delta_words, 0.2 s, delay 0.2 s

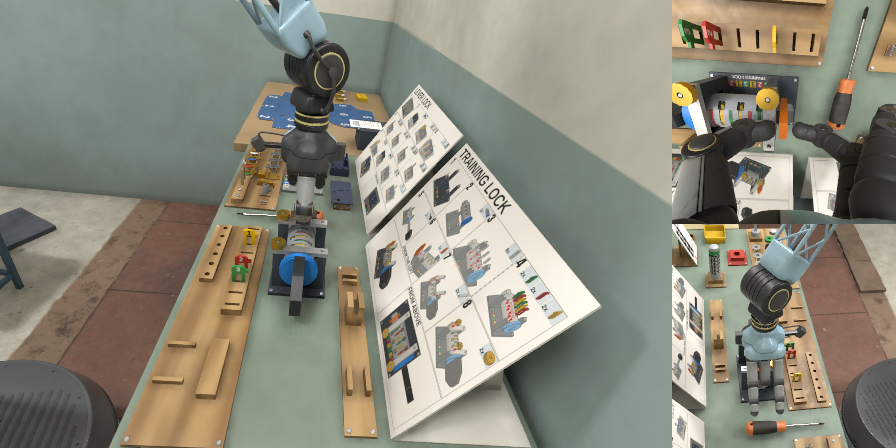R -16 396 640, 0 100 0, -3 0 100, 20, tips 0 -23 157, 30 121 161, 0 20 160, -30 118 163. Camera 487, 7 54 84, 99 -12 0

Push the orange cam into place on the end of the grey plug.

R up 7 open 4t500498500i500505495m500502500r500506495
